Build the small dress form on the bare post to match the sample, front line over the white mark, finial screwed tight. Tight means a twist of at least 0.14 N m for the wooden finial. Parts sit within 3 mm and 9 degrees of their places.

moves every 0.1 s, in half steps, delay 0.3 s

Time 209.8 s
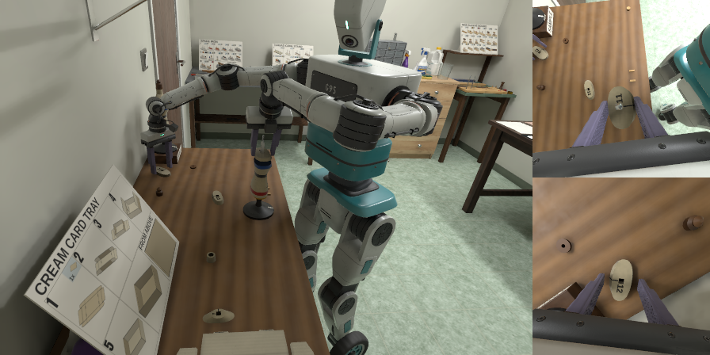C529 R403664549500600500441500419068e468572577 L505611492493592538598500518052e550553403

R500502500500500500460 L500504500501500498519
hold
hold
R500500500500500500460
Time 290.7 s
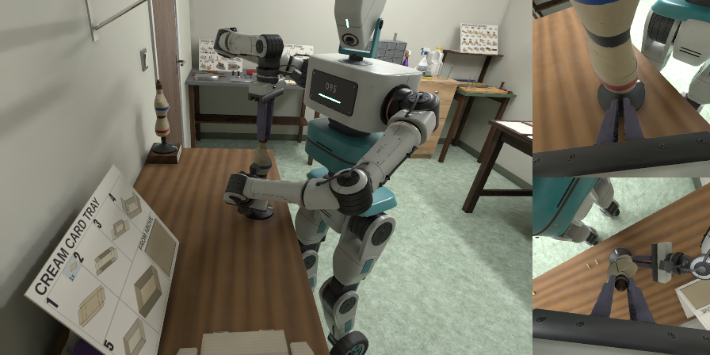C529 R505597491499600500441500419024e469537556 L502662483518574565596500474010e555592407

R502502501500616500500
R502502501501616498500
R502502501501614498500e513470505
R502502501500614500500
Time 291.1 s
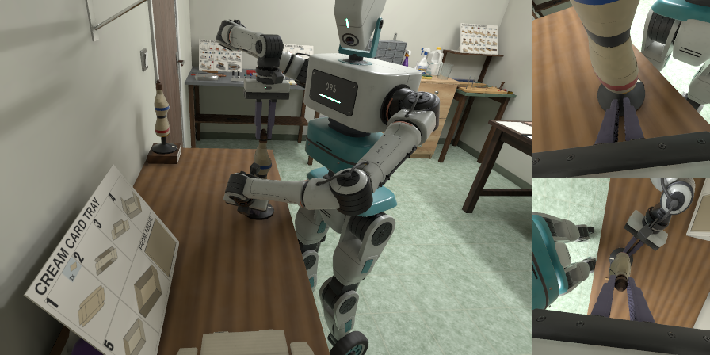C529 R505597491500600500402500482024e471531558 L502662483518574565596500474010e555592407

R503502502500614500500
R504502500501614498500
R504502500501614498500e520466502
R504502500501616498500
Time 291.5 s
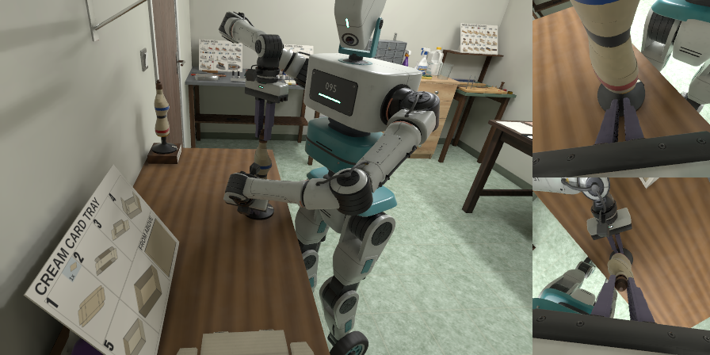C529 R504597491500600500423500564024e474525559 L502662483518574565596500474010e555592407

R503502499501616498500
R503502499501614498500
R503502499501614498500
R503502499500584500500e524470498
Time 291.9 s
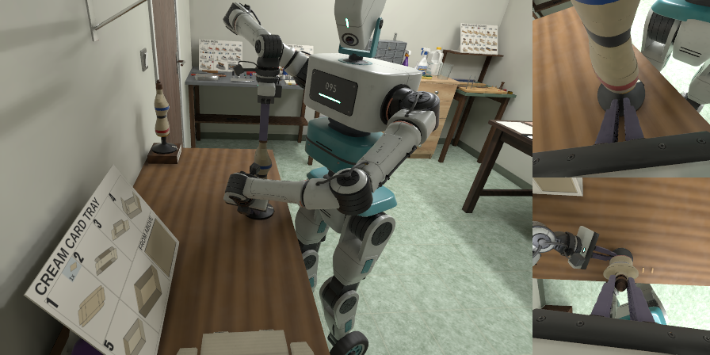C529 R504597491500600500510500599024e478518560 L502662483518574565596500474010e555592407

R503502499500538500500
hold
R501502498501500498500
hold
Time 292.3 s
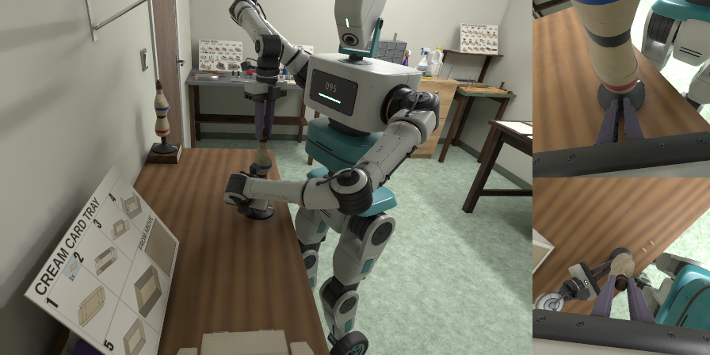C529 R505598491500600500577500564024e483511560 L502662483518574565596500474011e555592407

R500500500500500500500
hold
hold
hold
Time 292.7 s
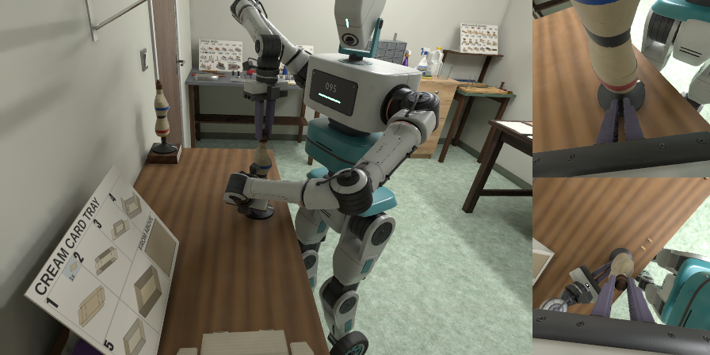C529 R504598491500600500580500560024e483511560 L502662483518574565596500474010e555592407

hold
R501500498500500500514
R501500498500500500511
hold
R498500499
R498500499501476498500
R500502500501430498500
